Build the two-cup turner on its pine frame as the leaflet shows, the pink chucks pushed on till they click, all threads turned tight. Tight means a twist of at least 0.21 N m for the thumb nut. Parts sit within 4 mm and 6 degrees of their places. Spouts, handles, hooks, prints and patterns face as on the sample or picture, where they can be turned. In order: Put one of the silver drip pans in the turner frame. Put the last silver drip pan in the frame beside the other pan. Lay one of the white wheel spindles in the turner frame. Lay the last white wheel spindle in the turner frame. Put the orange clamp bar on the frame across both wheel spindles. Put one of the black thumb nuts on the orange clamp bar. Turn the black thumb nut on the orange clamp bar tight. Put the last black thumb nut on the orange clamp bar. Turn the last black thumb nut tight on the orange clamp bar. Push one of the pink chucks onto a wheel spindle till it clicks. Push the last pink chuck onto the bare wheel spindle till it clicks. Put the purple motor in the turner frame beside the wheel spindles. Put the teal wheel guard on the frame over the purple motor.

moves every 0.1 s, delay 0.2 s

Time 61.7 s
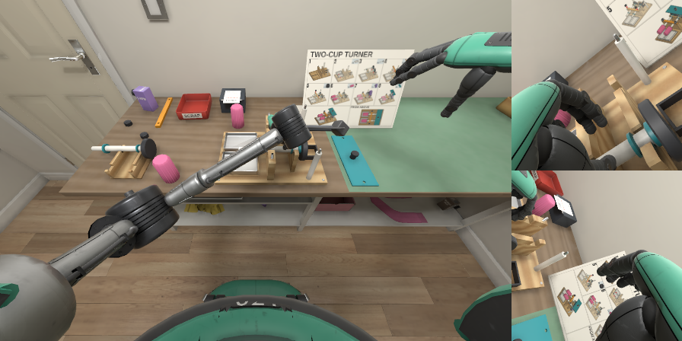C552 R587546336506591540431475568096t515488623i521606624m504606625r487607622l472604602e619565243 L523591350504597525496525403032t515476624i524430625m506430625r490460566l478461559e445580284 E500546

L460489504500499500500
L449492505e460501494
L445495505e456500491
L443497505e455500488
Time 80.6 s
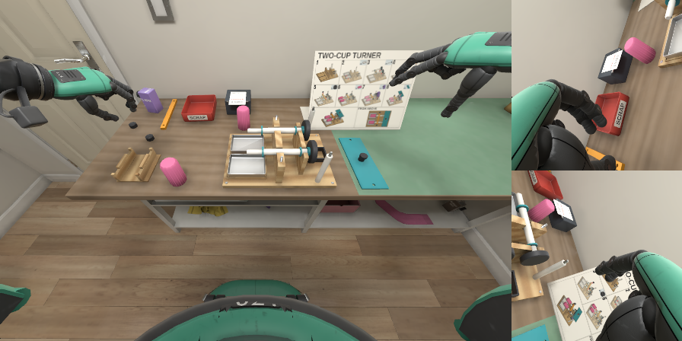C552 R587546336506591541431474568096t515488623i524605624m506606625r490540566l478539560e618565244 L412564348493591540431525432032t515477624i523430625m506430625r490460566l478461559e371531234 E500546

B524555501
B527559500
B528562500
B529566500
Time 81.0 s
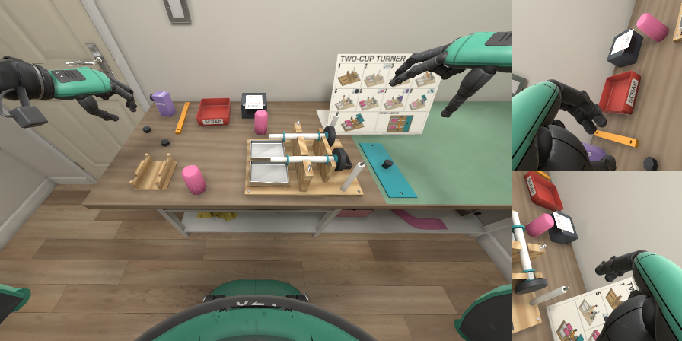C552 R587546336506591541431474568096t515488623i524605624m506606625r490540566l478539560e618565244 L412564348493591540431525432032t515477624i523430625m506430625r490460566l478461559e371531234 E500546

B530568501
B531569500
B531568501
B530568500
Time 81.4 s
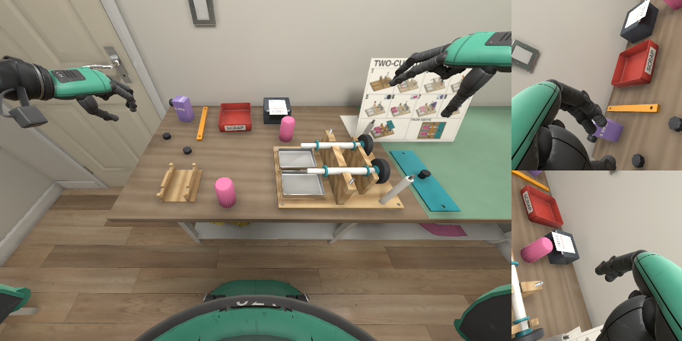C552 R587546336506591540431475568096t515488623i524605624m506606625r490540566l478539560e619565243 L412564348493591540431525432032t515477624i523430625m506430625r490460566l478461559e371531234 E500546

B530567501
B529564500
B527561501
B525557500
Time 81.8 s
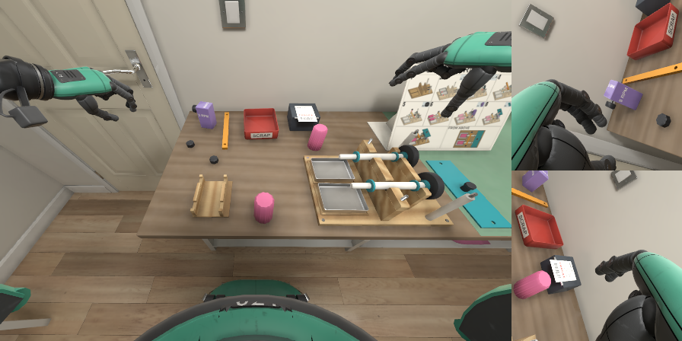C552 R587546336506591540431475568096t515488623i524605624m506606625r490540566l478539560e619565243 L412564348493591540431525432032t515477624i523430625m506430625r490460566l478461559e371531234 E500546

B523553500
B521547500
B518541501
B516534501
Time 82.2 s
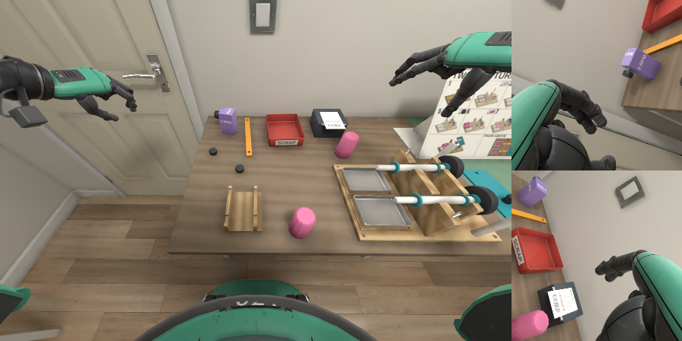C552 R587546336507591540431475568096t515488623i524605624m506606625r490540566l478539560e620565243 L412565348493591540431525432032t515477624i523430625m506430625r490460566l478461559e372531234 E500546

B513528500
B509521500
B505513500
hold
